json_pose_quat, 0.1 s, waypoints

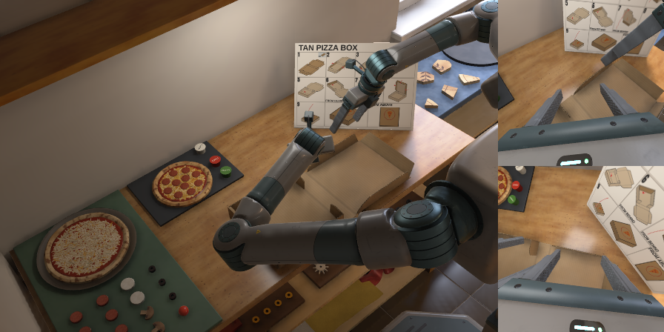R 636 -123 145, 32 18 -93, 5 -98 -17, 102. L 620 31 127, 45 -48 -75, -59 -79 16, 94. Base. Camera -256 834 1279, 59 -38 -71, -61 -79 -9
{"right": {"position": [0.636, -0.123, 0.145], "rotation": [0.088, -0.982, -0.010, -0.165], "gripper": 0.102}, "left": {"position": [0.620, 0.031, 0.127], "rotation": [0.178, 0.897, -0.267, 0.304], "gripper": 0.094}, "base": [0.000, 0.000, 0.000]}

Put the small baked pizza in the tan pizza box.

{"right": {"position": [0.657, -0.121, 0.145], "rotation": [0.093, -0.979, -0.012, -0.180], "gripper": 0.100}, "left": {"position": [0.638, 0.055, 0.137], "rotation": [0.155, 0.925, -0.160, 0.307]}}
